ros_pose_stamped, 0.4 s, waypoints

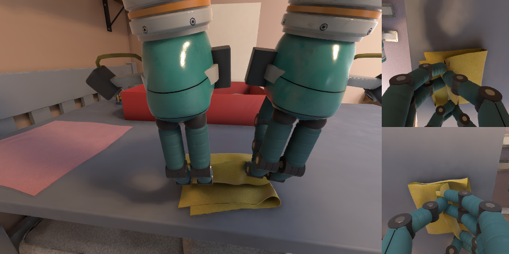R 386 -51 845, 22 11 -97, -98 3 -22, 0, tips 0 -5 144, 12 6 145, -12 6 146. L 366 29 845, 22 -11 -97, 98 3 22, 0, tips 0 5 144, 12 -7 146, -12 -6 146. Base. Head 8 22. Camera 190 13 969, 92 13 -37, 14 -99 0
right_pose: {position: {x: 0.3860, y: -0.0508, z: 0.8447}, orientation: {x: -0.695, y: 0.708, z: -0.039, w: 0.118}}
right_gripper: {position: 0.0000}
right_thumb: {thumb_x: 0.0000, thumb_y: -0.0053, thumb_z: 0.1436}
right_index: {index_x: 0.0115, index_y: 0.0062, index_z: 0.1454}
right_middle: {middle_x: -0.0115, middle_y: 0.0060, middle_z: 0.1456}
left_pose: {position: {x: 0.3656, y: 0.0293, z: 0.8453}, orientation: {x: 0.697, y: 0.706, z: 0.038, w: 0.120}}
left_gripper: {position: 0.0000}
left_thumb: {thumb_x: 0.0000, thumb_y: 0.0046, thumb_z: 0.1435}
left_index: {index_x: 0.0115, index_y: -0.0067, index_z: 0.1460}
left_middle: {middle_x: -0.0115, middle_y: -0.0060, middle_z: 0.1462}
base: {forward: 0.0000, left: 0.0000, turn_left: 0.000}
head: {pan: 0.138, tilt: 0.384}

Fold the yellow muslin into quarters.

right_pose: {position: {x: 0.3854, y: -0.0526, z: 0.8339}, orientation: {x: -0.695, y: 0.708, z: -0.042, w: 0.115}}
right_thumb: {thumb_x: 0.0000, thumb_y: 0.0123, thumb_z: 0.1334}
right_index: {index_x: 0.0115, index_y: -0.0087, index_z: 0.1383}
right_middle: {middle_x: -0.0115, middle_y: -0.0099, middle_z: 0.1376}
left_pose: {position: {x: 0.3628, y: 0.0311, z: 0.8357}, orientation: {x: 0.698, y: 0.706, z: 0.040, w: 0.116}}
left_thumb: {thumb_x: 0.0000, thumb_y: -0.0139, thumb_z: 0.1327}
left_index: {index_x: 0.0115, index_y: 0.0100, index_z: 0.1370}
left_middle: {middle_x: -0.0115, middle_y: 0.0108, middle_z: 0.1373}
